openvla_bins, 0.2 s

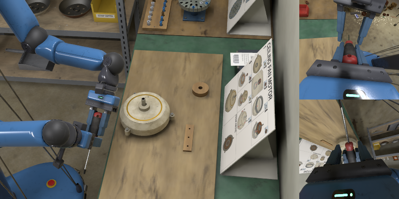R -190 128 1582, 30 16 94, -91 -23 33, 52. L -175 100 1603, -25 97 -2, -92 -23 33, 33. Base. Camera 1436, -6 -68 -73

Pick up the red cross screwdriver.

126 128 109 125 128 148 142 128 128 129 130 126 127 0 128 128 128
